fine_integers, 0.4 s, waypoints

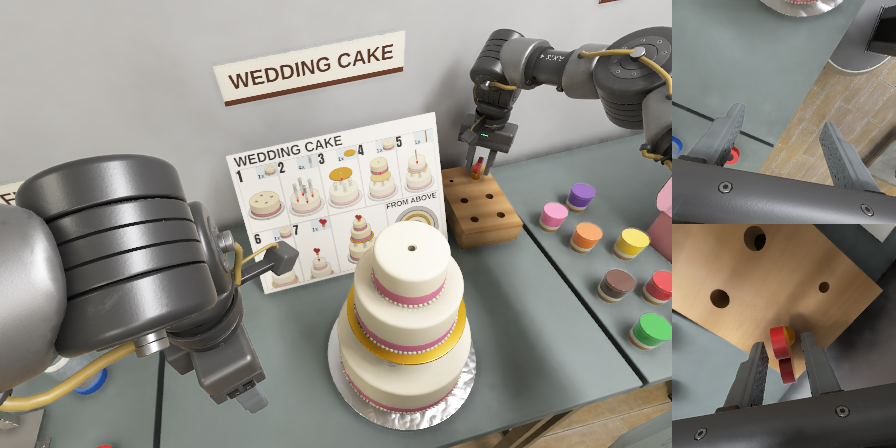R 643 -470 88, 0 0 -100, 88 47 0, 32. L 398 175 284, 0 0 -100, -100 4 0, 71. Base. Camera 189 139 704, 60 -29 -75, -51 -86 -8
64335,-46964,8804,16197,26898,19,3200,39819,17534,28360,-21782,22625,-31,7119,0,0,0

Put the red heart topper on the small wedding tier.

64331,-46952,8843,16196,26886,38,0,39791,17568,28364,-21784,22628,-30,7119,-14,1,1
